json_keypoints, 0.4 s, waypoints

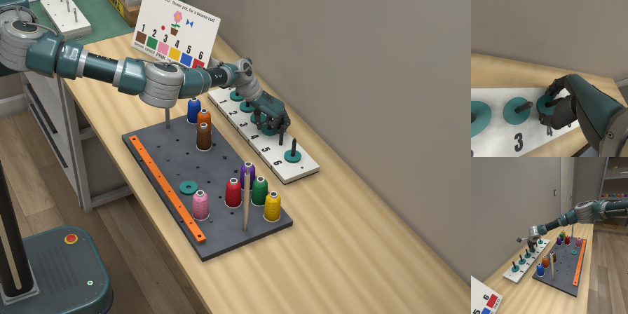R 716 -262 842, -1 1 -100, 84 -55 -1, 43, tips 15 16 124, 24 73 126, 6 75 125, -10 42 56, -22 42 51. Base. Camera -129 -1621 2140, 35 66 -67, 89 -45 2
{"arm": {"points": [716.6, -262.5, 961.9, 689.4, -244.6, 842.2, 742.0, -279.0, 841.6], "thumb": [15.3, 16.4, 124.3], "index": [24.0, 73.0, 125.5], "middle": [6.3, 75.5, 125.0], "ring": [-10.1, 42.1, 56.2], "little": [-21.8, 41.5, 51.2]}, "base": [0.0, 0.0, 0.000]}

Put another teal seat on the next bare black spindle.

{"arm": {"points": [716.0, -262.1, 958.1, 695.2, -248.3, 838.3, 735.5, -274.7, 838.0], "thumb": [15.3, 18.8, 124.3], "index": [23.9, 71.8, 126.0], "middle": [6.3, 73.9, 125.0], "ring": [-10.6, 41.6, 56.7], "little": [-21.4, 41.5, 51.2]}, "base": [0.1, 0.0, 0.000]}
